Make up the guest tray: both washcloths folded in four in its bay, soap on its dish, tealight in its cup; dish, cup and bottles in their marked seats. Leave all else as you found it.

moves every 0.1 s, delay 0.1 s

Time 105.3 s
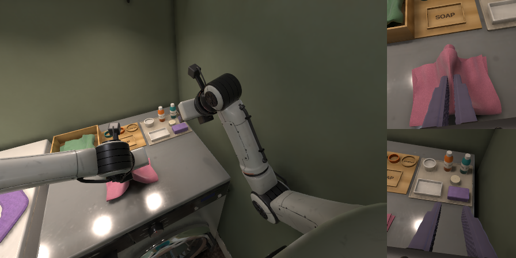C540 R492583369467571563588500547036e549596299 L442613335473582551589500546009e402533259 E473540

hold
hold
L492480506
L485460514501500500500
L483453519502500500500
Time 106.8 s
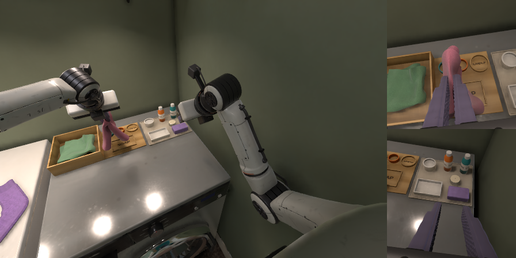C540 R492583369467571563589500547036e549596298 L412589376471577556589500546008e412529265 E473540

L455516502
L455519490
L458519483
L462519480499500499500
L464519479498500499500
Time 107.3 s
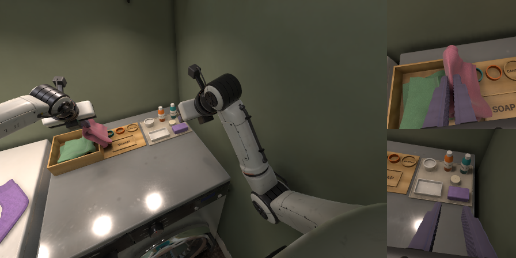C540 R492583369467571563588500547036e549596298 L389598374470576558589500546008e406535262 E473540

L466520480497500499500
L468522482497500498500
L473525485496500497500
L478526488495500498500
L485525492496500499500
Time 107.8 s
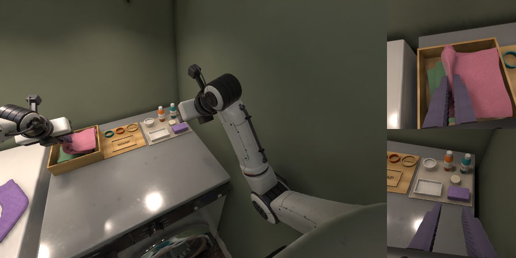C540 R492583369467571563588500547036e549596299 L372610364473580553589499546008e397541255 E473540

L492522496
L497513499
L499507499
hold
hold
hold
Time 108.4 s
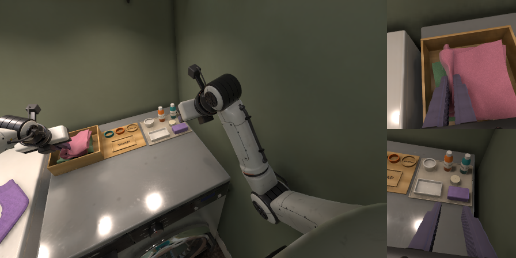C540 R492583369467571563588500547036e549596299 L368617363473581552589500546008e399546256 E473540

L500504499499500500518
hold
hold
hold
hold
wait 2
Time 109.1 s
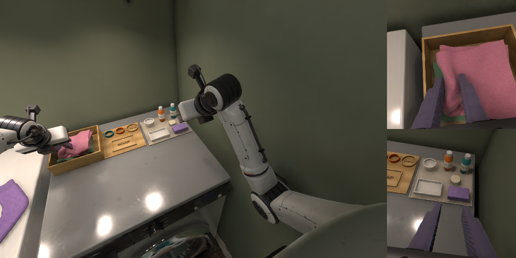C540 R492583369467571563588500547036e549596299 L368617363473581552589500546026e399546256 E473540

hold
L503498499
L503491497
L504480494
L505468490
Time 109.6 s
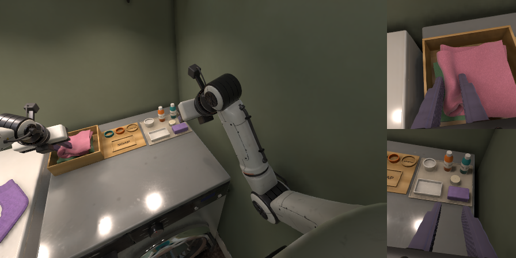C540 R492583369467571563588500547036e549596298 L369614362473582551589500546026e397544255 E473540

L507461483
L511464475501500500500
L515471468502500501500
L519478463503500501500
L521483460503500501500
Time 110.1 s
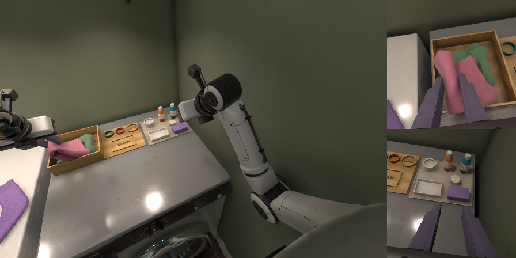C540 R492583369467571563588500547036e549596298 L375596349472580554589500546026e385532242 E473540

L522485459503500502500
L522485460504500502500
L522485460504500501500e488492469
L516488469502499501500e492492477
L508494485
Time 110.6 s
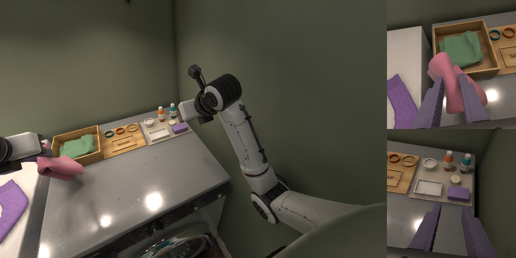C540 R492584369467571563588500547036e549596298 L386588328469574560589500546026e375527222 E473540

hold
hold
hold
hold
hold
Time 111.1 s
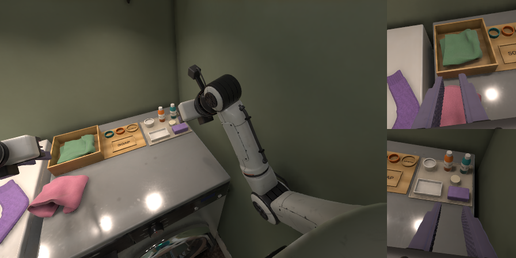C540 R492584369467571563588500547036e549596298 L387588326469574559588500547026e374526220 E473540

hold
hold
L512513490498506499516
L523526480496512498500
L527531475495513498500
L528530475495513498500
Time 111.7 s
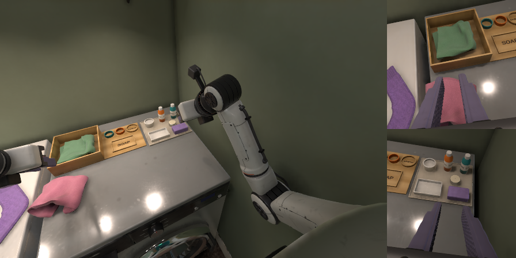C540 R492584369467571563588500547036e549596298 L392593322475576559592500539026e373528217 E473540

L528530475495513498500
L526528477495512498500
L516518486497508499500
L506506495
hold
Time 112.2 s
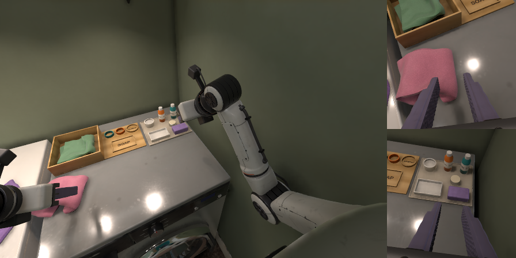C540 R492584369467571563588500547036e549596298 L406607310489582557598500518042e371533212 E473540

hold
L495509510500499500496
L492518519500498500500
L492521521499497500500e505506522
L493519518e505504518
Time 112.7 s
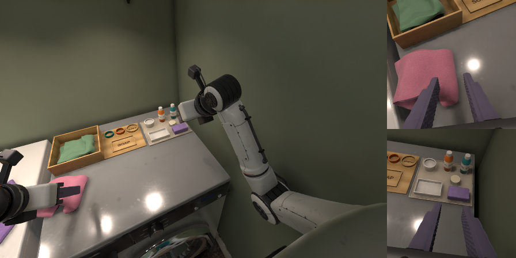C540 R492584369467571563588500547036e549596298 L404611314489582557598500519042e372535215 E473540

L495518513
L497518510
L497519510
L498517509
L499511505
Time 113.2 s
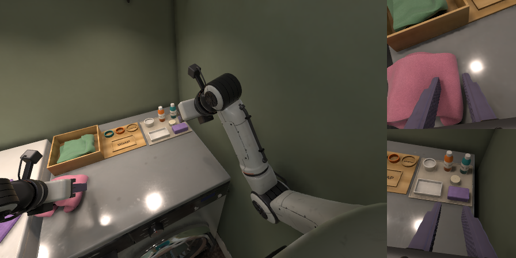C540 R492583369467571563588500547036e549596299 L401621321488582556598500521038e375538223 E473540

hold
hold
L500506500
L500506500500500499462
hold
hold
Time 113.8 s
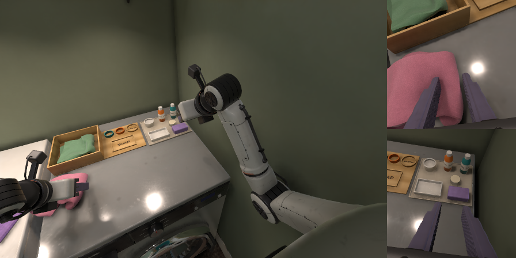C540 R492583369467571563588500547036e549596299 L401623323487581557598501521038e375539225 E473540

L500506499
hold
hold
L500504498
L504491499
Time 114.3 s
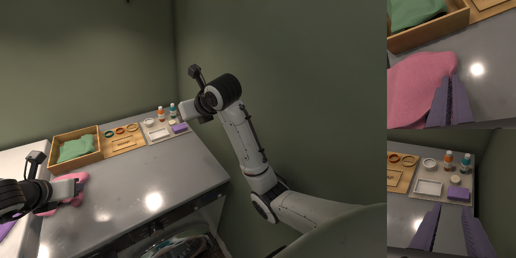C540 R492583369467571563588500547036e549596299 L401622323487581557598500521004e375539225 E473540

L509476501
L513466504
L517464506500499500500
L523468508500498500500
L528472510499497500500
